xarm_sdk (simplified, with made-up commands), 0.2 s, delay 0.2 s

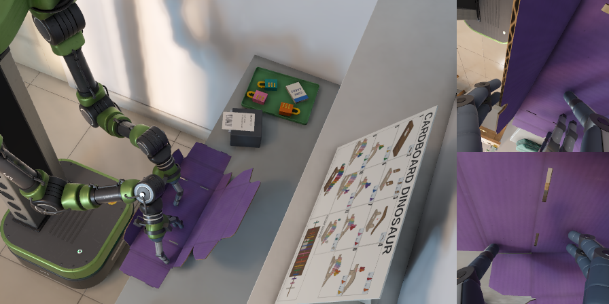R 610 -121 800, 34 9 -94, -17 98 3, 109, tips 0 -63 145, 12 63 145, -12 62 147. L 502 -1 812, -9 -40 -91, 95 25 -21, 100, tips 0 59 146, 12 -58 146, -12 -58 146. Base. Camera 998 -696 2471, -18 49 -85, 91 40 4
right.set_servo_cartesian([609.9, -121.0, 799.8, 178.0, 20.5, -170.7])
right.set_gripper_position(735)
right.move_thumb(0.0, -63.5, 144.8)
right.move_index(11.5, 63.5, 145.5)
right.move_middle(-11.5, 61.8, 146.8)
left.set_servo_cartesian([502.0, -1.5, 812.0, -167.2, 21.1, 109.3])
left.set_gripper_position(673)
left.move_thumb(0.0, 59.1, 145.8)
left.move_index(11.5, -58.1, 146.5)
left.move_middle(-11.5, -57.8, 146.4)
base.move(0.0, 0.0, 0.0)

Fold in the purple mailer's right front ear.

right.set_servo_cartesian([606.9, -125.2, 812.5, 178.1, 19.9, -170.2])
right.set_gripper_position(738)
right.move_thumb(0.0, -63.9, 145.8)
right.move_index(11.5, 62.2, 146.5)
right.move_middle(-11.5, 63.9, 146.8)
left.set_servo_cartesian([506.3, -12.0, 797.6, -165.4, 23.7, 120.2])
left.move_thumb(0.0, 59.0, 145.9)
left.move_index(11.5, -57.8, 147.0)
left.move_middle(-11.5, -58.5, 146.7)
base.move(0.0, 0.1, 0.0)
